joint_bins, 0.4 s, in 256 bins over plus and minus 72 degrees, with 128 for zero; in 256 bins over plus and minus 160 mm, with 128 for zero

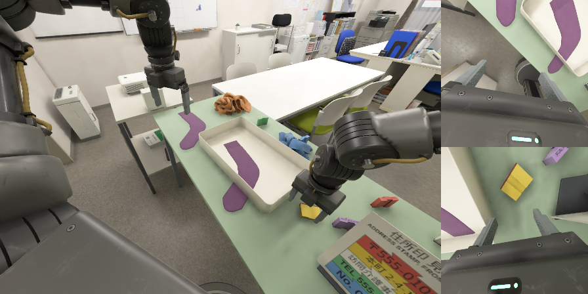R joints 117 7 -124 114 -53 14 39, 452 -85 861, 0 0 -100, -44 -90 0, 76. L joints 146 40 -139 99 -78 38 135, 492 399 1068, 0 0 -100, 0 -100 0, 110. Torso joints 631. Base. Head 26 43. Camera 125 37 1333, 66 33 -68, 44 -90 0

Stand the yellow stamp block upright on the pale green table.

128 129 124 126 130 127 99 176 128 128 128 128 128 128 128 255 128 128 128 128 128 128
